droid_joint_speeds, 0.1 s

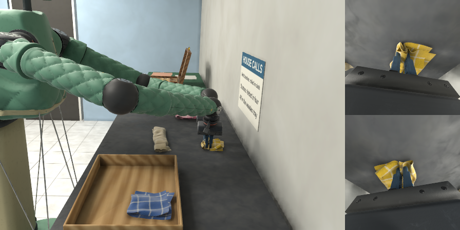R joints 78 31 -95 79 90 -65 -39, 896 -94 868, 1 24 -97, -100 7 0, 6. L joints 61 20 -67 74 71 -83 -46, 896 -12 868, -2 -25 -97, 100 -6 -1, 12. Torso joints 756. Base. Camera 720 -1458 1431, 0 96 -29, 100 1 2

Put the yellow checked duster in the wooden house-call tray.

[0.07, 0.05, 0.04, 0.12, -0.02, -0.07, 0.07, 0.95, 0.06, 0.02, 0.02, 0.11, 0.00, -0.09, 0.08, 0.92, 0.001, 0.000, 0.000, 0.00]
